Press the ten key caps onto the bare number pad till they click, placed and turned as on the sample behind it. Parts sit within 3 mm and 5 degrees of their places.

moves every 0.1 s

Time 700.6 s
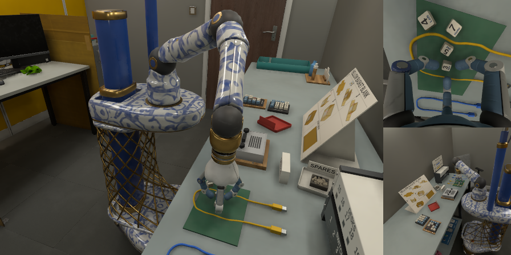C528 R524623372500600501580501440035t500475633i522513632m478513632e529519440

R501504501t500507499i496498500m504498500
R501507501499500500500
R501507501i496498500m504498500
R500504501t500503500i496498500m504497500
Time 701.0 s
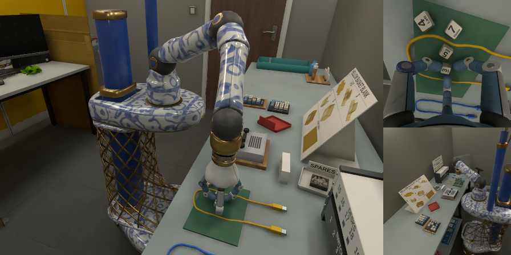C528 R525626372500600500580500440025t500481632i519511633m481511632e530519440

R500502500t500502500i496498500m504497500
Rt500502500i496498500m504497500
Rt500503500i496497500m504498500
Rt500501500i500499500m500501500
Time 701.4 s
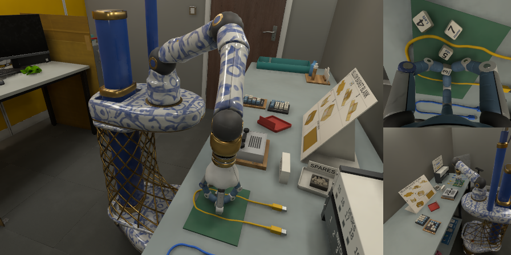C528 R525626372500600500580500440019t500483633i515509633m485509633e530520440

Rt500500499i497498498m503499498
Rt500501498i496498497m504498497
hold
Rt500502499i497499498m503498498
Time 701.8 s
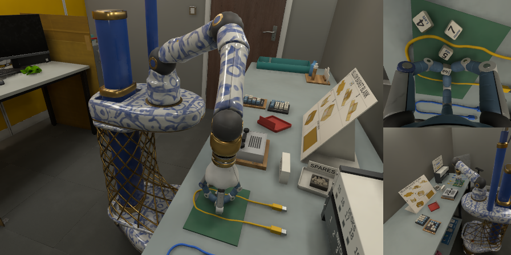C528 R525626372500600500580500440018t500483632i515508632m485508632e530520440

R500499500i497499499m503498499
R500495500
R500488500
R500478502
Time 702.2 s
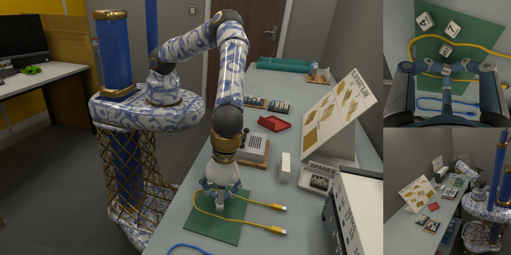C528 R525623372500600500580500440018t500483632i515509633m485508633e529518441

R501468505500498500500
R505458514500493500500e498473522
R509452525500487500500i496498498m504498497e497466532
R514457540501480500500t500502499e494462540
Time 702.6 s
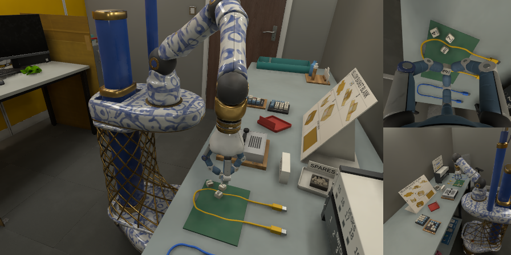C528 R528604380501600499588499453018t500483632i515508633m485508633e528506451

R517466551501475501500
R520477559501471501500
R522487563501469501500
R522494565501469501500
